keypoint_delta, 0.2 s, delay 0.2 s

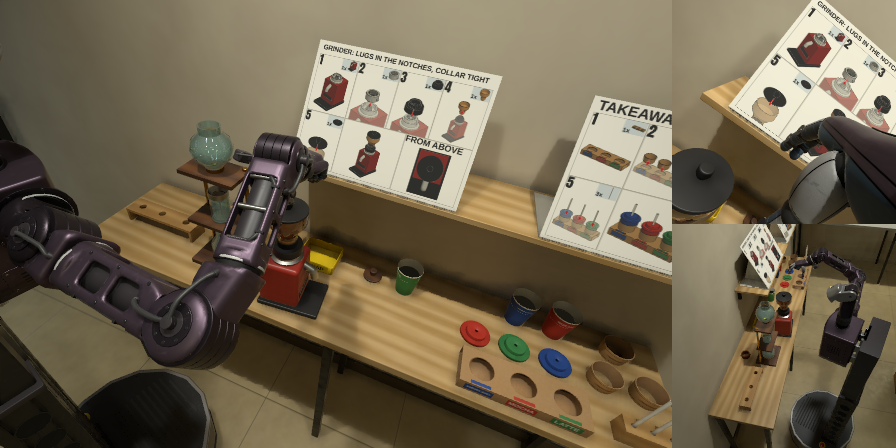R -30 405 604, 1 96 29, 40 -27 88, 75, tips 13 -4 105, 20 83 105, 6 83 105, -8 33 56, -17 33 50. Base. Camera 867, 6 64 77, 100 -10 0

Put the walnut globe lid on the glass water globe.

R500500501498501497502499505t500499500l500500500 B534413533
